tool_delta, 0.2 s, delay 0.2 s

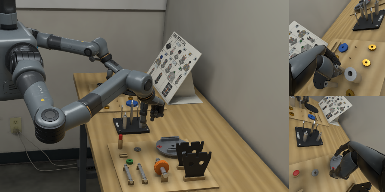R 67 729 1482, -1 100 0, 60 1 80, 32, tips 17 13 123, 26 79 125, 6 44 75, -13 40 67. L -94 799 1990, 0 100 0, -96 0 29, 9, tips 17 -31 124, 24 -56 125, 6 -56 125, -13 -40 67. Base. Camera 1723, 2 39 92, 100 -6 0

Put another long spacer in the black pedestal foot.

R500500500500500500499t500500500i500500500m500500500 L500500496500500500491t501487497i500503498m500506497r500500495 B500500500
